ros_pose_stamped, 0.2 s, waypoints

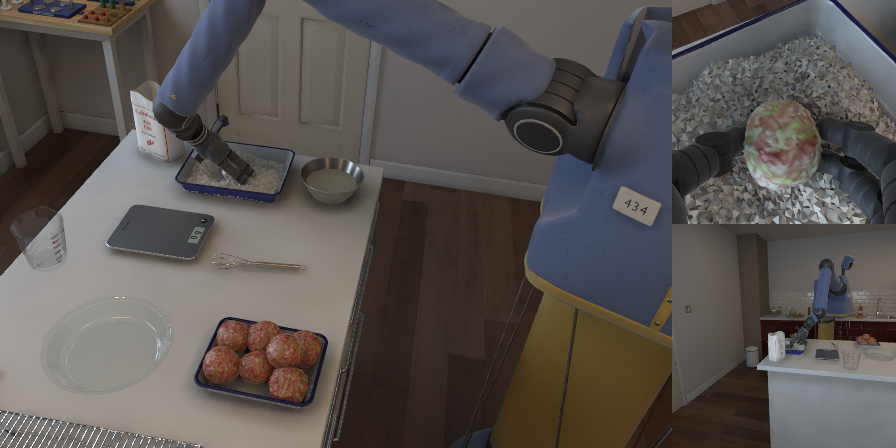R 36 -1010 942, -58 10 -81, 19 98 -1, 57, tips 0 -43 177, 15 36 178, -15 37 178. Base. Camera 1088 -60 1890, -67 -40 -62, -55 83 6
pose: {position: {x: 0.0357, y: -1.0104, z: 0.9418}, orientation: {x: -0.090, y: -0.946, z: -0.026, w: 0.309}}
gripper: {position: 0.0568}
thumb: {thumb_x: 0.0000, thumb_y: -0.0429, thumb_z: 0.1767}
index: {index_x: 0.0152, index_y: 0.0358, index_z: 0.1779}
middle: {middle_x: -0.0152, middle_y: 0.0368, middle_z: 0.1779}
base: {forward: 0.0000, left: 0.0000, turn_left: 0.000}

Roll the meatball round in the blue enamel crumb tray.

pose: {position: {x: 0.0389, y: -1.0057, z: 0.9423}, orientation: {x: -0.110, y: -0.965, z: -0.023, w: 0.238}}
gripper: {position: 0.0421}
thumb: {thumb_x: 0.0000, thumb_y: -0.0384, thumb_z: 0.1761}
index: {index_x: 0.0152, index_y: 0.0333, index_z: 0.1776}
middle: {middle_x: -0.0152, middle_y: 0.0339, middle_z: 0.1777}
